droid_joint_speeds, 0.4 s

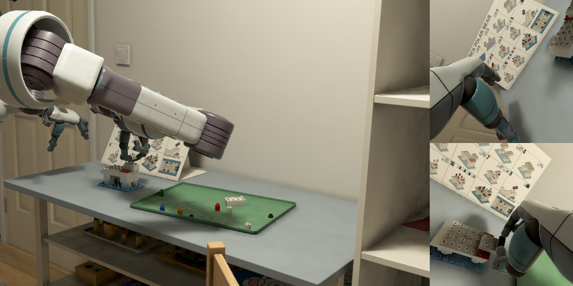R joints 80 47 -68 125 29 -97 86, 646 -154 106, 0 0 -100, 94 -33 0, 13, tips 24 34 134, 26 79 136, 9 55 79. L joints 76 52 -67 129 13 -73 40, 680 148 142, 40 26 -88, -84 48 -24, 119, tips 22 14 152, 30 -130 154, 6 -130 154. Torso joints 432. Camera -1048 -1081 567, 92 34 -20, 35 -94 3

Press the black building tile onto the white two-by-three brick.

[0.00, 0.06, 0.00, 0.00, 0.03, 0.17, -0.18, 1.00, 0.000, 0.000, 0.000, 0.000, 0.000, 0.000, 0.000, 0.000, 0.000, 0.00, 0.00, 0.00, 0.00, 0.00, 0.00, 0.00, 0.00, 0.000, 0.000, 0.000, 0.000, 0.000, 0.000, 0.000, 0.000, 0.000, 0.000]
